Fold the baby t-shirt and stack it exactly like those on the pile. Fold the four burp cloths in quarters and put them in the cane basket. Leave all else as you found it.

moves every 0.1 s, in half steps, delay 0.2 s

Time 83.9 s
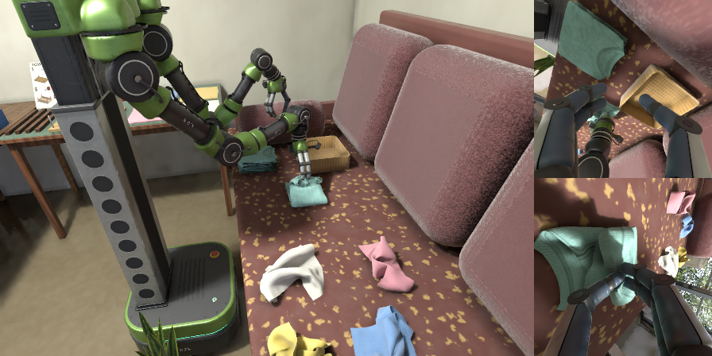C533 R527670512511567427511426433000t500493646i512505647m488505647e457620485 L505630581503598483578509561044t500531645i512470646m488470646e430635564

hold
hold
hold
hold
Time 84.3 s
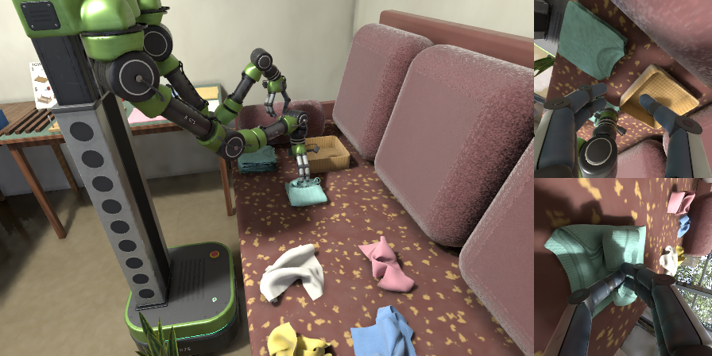C533 R527674514512564424510423437000t500493646i512505647m488505647e458618488 L505630581503598483578509561044t500531645i512470646m488470646e430635564

hold
hold
R500500496 L498498496
hold
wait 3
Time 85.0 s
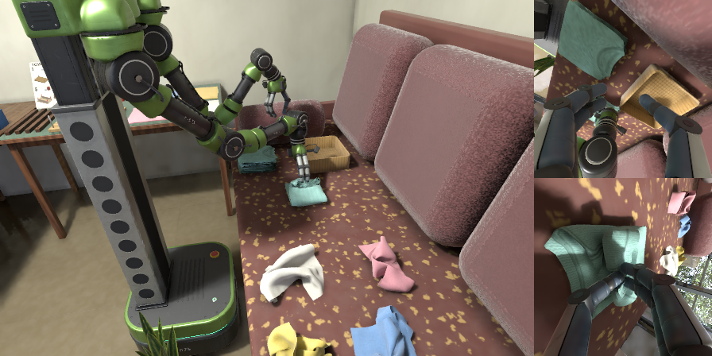C533 R527675514512564424510423437000t500493646i512505647m488505647e458618488 L505630580503598483578509561044t500531645i512470646m488470646e430635564

R499502494
R500506491
R500506489
hold
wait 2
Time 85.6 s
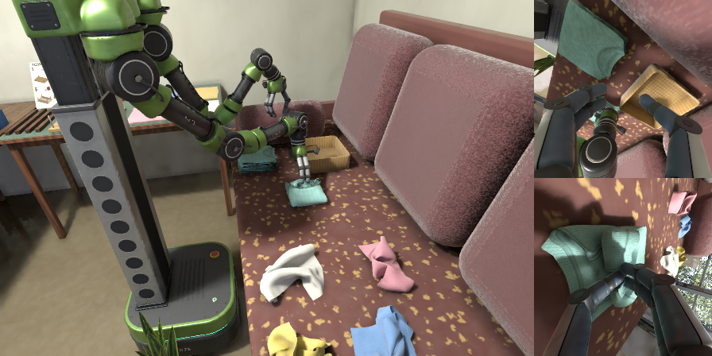C533 R527676513512564424510423437000t500493646i512505647m488505647e458618487 L505630580503598483578509561044t500531645i512470646m488470646e431635564

hold
Rt500523486i500483490m500482490
Rt500504495i500500497m500500496
Rt500481499i500519499m500518499
Rt500476501i500526500m500526500
Rt500473502i500525501m500526501
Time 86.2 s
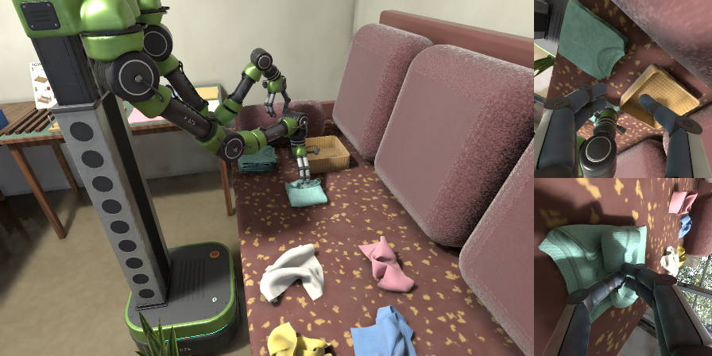C533 R527676513512564424510423437002t500490644i512509646m488509646e458618487 L505630580503598483578509561044t500531645i512470646m488470646e431635564

Rt500485500m500515500
Rt500494500i500506500m500506500
Rm500501500
R498496501
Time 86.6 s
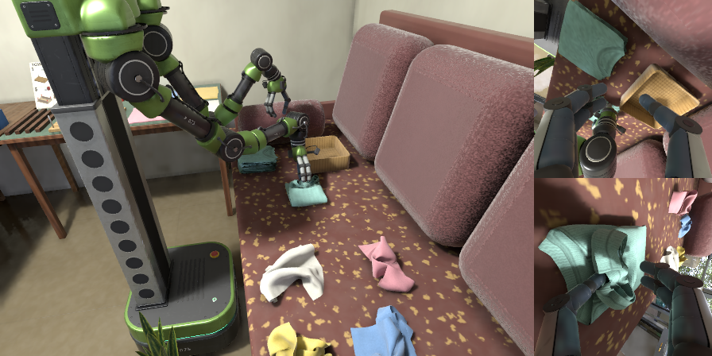C533 R527676513512564424510423437050t500465645i512533647m488533647e458618487 L505630580503598483578509561044t500531645i512470646m488470646e431635564

R498494501
R497492503
R497492503
R498490505
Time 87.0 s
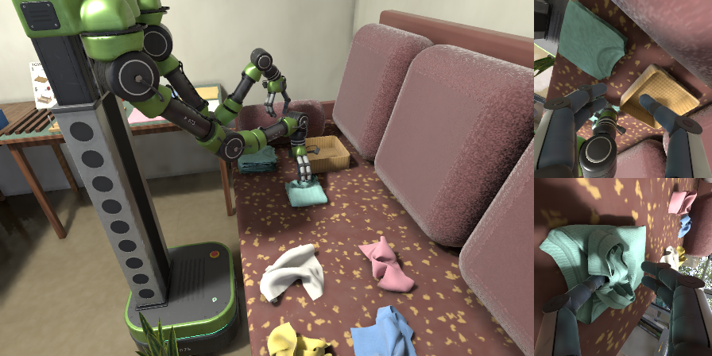C533 R527675513512564424510423437051t500465646i512533647m488533647e458618487 L505630580503598483578509561044t500531645i512470646m488470646e431635564

R498490505
R498490505
R498492505
R498492505
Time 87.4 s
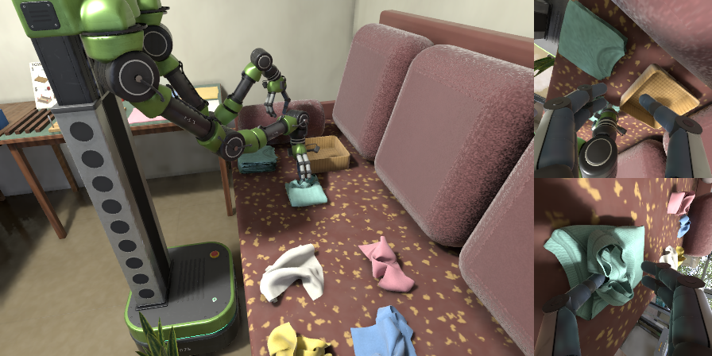C533 R527674514512564424510423437051t500465646i512533647m488533647e458618488 L505630580503598483578509561044t500531645i512470646m488470646e431635564

R498492505
R496490506
R495490504
R497490503
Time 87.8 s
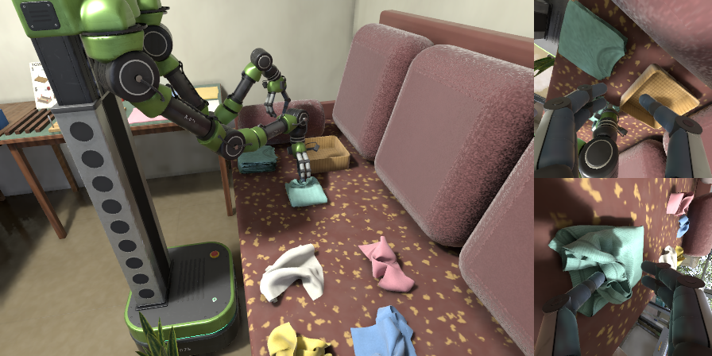C533 R527673516512564424510423437051t500465646i512533647m488533647e458617488 L505630580503598483578509561044t500531645i512470646m488470646e431635564

R497490503
R498490505
R498490505
R497492503
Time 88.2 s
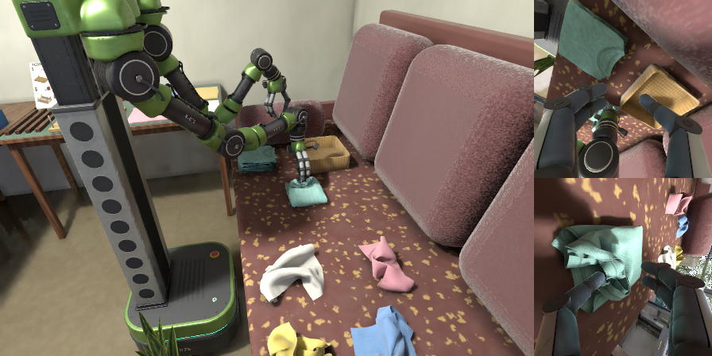C533 R527672517512564424510423437051t500465646i512533647m488533647e458617489 L505630580503598483578509561044t500531645i512470646m488470646e431635564

hold
hold
hold
R495492504508498499500
R492486510516498497500
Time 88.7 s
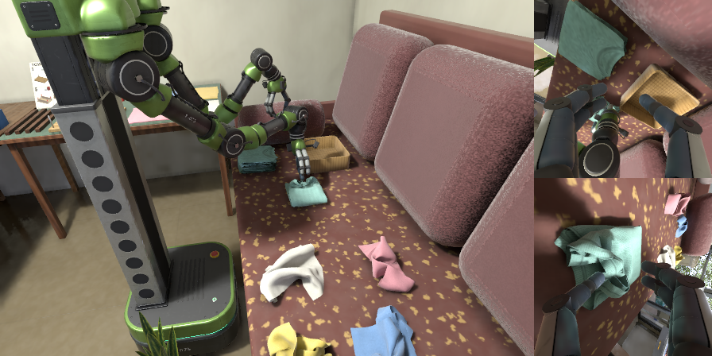C533 R526671517512564424510423437051t500465646i512533647m488533647e458616489 L505630580503598483578509561044t500531645i512470646m488470646e431635564

R489480514523496496500
R489480514526496495500
R487484501531496497500
R486490489539496498500
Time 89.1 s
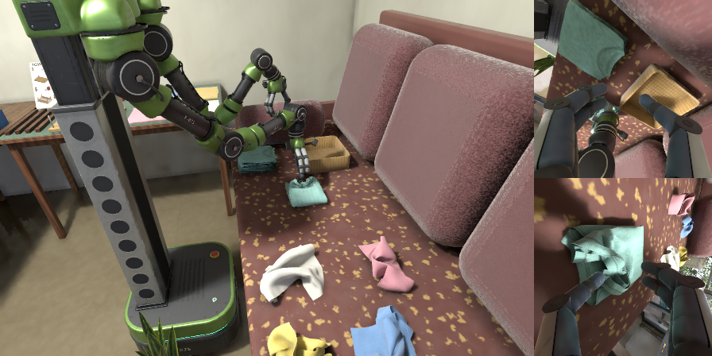C533 R525669519514570430510429430051t500465646i512533647m488533647e456620487 L505630580503598483578509561044t500531645i512470646m488470646e431635564

R486496478543496498500
R484498474545496497500
R484498474545496497500
R484498474545496497500
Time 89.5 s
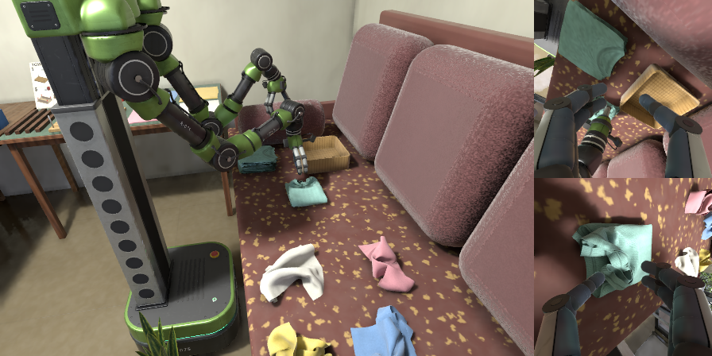C533 R524668519517583447511445417050t500465646i512533647m488533647e450627477 L505630580503598483578509561044t500531645i512470646m488470646e431635564

R488500474546496499500
R493502475543496498500
R496504476543496498500
R496506477541496499500
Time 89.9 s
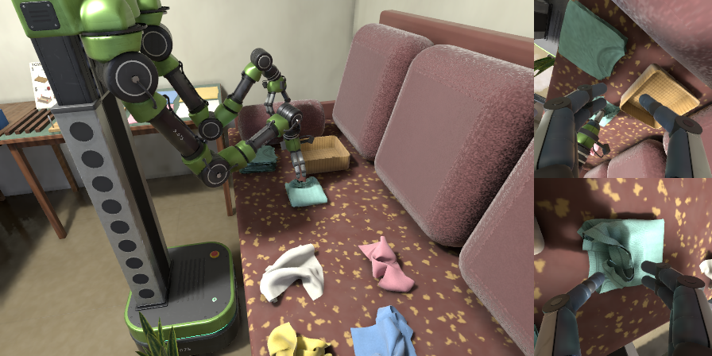C533 R522668515519594470512468406050t500465646i512533647m488533647e444633467 L505630580503598483578509561044t500531645i512470646m488470646e431635564

R496508477543496498500
R495510480539496500500
R495520489528496498500
R495530502517498499500
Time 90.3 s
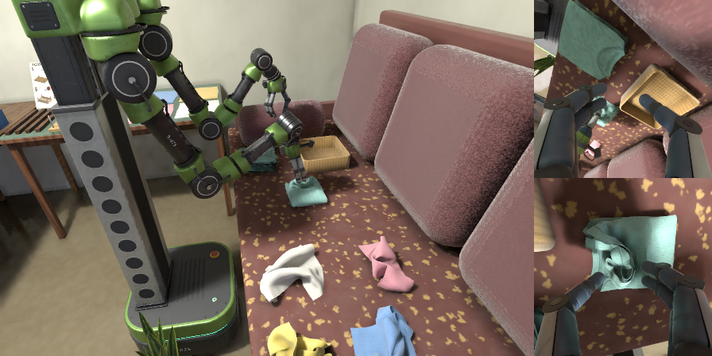C533 R521669513520598493514490402050t500466646i512533647m488533647e438637459 L505630580503598483578509561044t500531645i512470646m488470646e431635564

R494528516
R494516525
R494506529
R494502529
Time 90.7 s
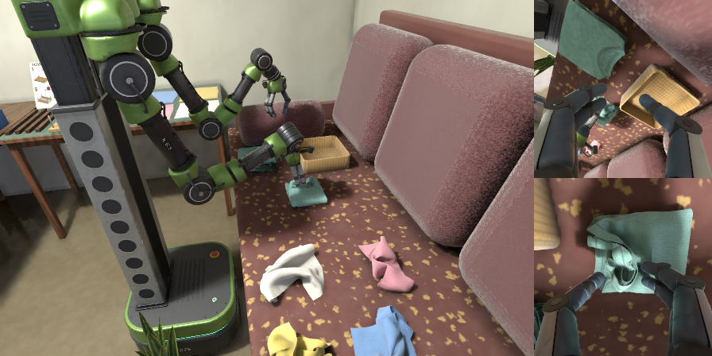C533 R521673513520598503515500401050t500466646i512533647m488533647e436638457 L505630580503598483578509561044t500531645i512470646m488470646e431635564

R495500528
R494500529
R494500529
R494500529
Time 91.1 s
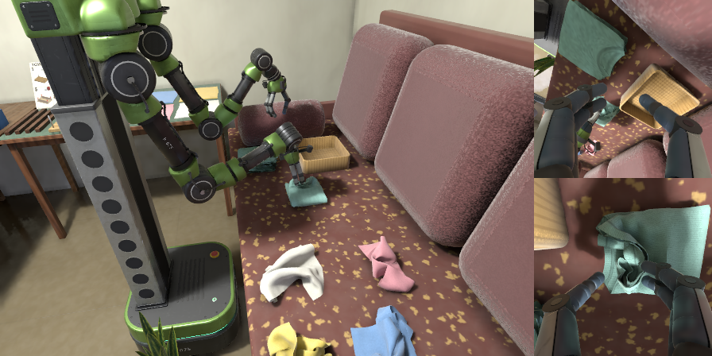C533 R520674518520598503515500401050t500466646i512533647m488533647e436637459 L505630580503598483578509561044t500531645i512470646m488470646e431635564

R494502529
R494502531
R494504529
R493504532
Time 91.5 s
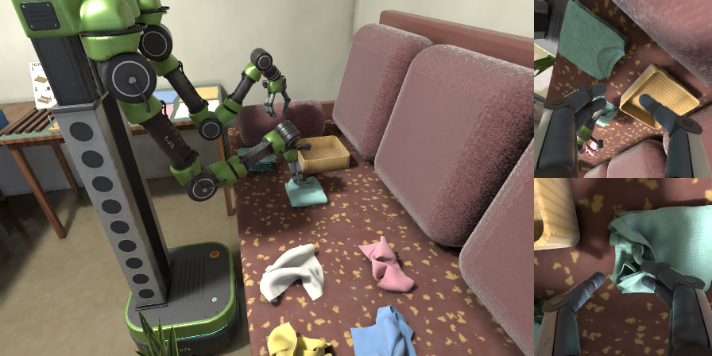C533 R519674523520598503515500401050t500466646i512533647m488533647e437637461 L505630580503598483578509561044t500531645i512470646m488470646e431635564

R493504532
R494500531499500498500
R495486522496500495500
R496472515492500493500
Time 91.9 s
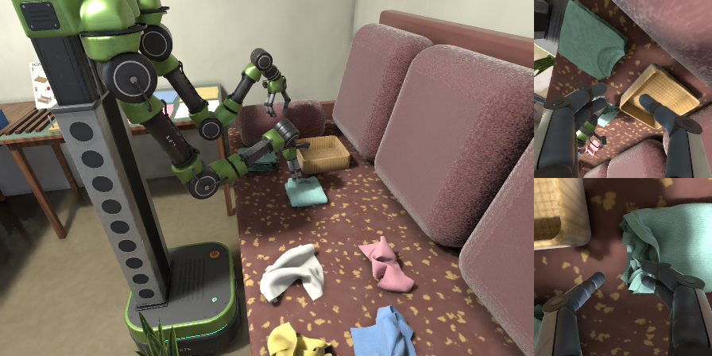C533 R518675528520598503515500401050t500466646i512533647m488533647e438636463 L505630580503598483578509561044t500531645i512470646m488470646e431635564

R495460509489502490500
R496458506489502490500
R497466503490502493500
hold
